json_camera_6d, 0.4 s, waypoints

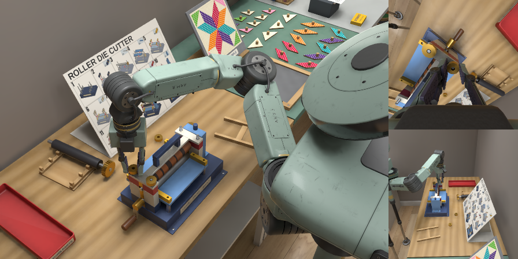R -159 94 1125, -1 73 69, -100 2 -3, 25. Base. Camera 1022, 1 -73 -68
{"arm": {"position": [-0.159, 0.094, 1.125], "rotation": [0.032, 0.688, -0.725, -0.999, 0.016, -0.029], "gripper": 0.025}, "base": [0.000, 0.000, 0.000]}

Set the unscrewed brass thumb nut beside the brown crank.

{"arm": {"position": [-0.158, 0.094, 1.125], "rotation": [0.840, 0.378, -0.389, -0.542, 0.573, -0.614], "gripper": 0.022}, "base": [0.000, 0.000, 0.000]}
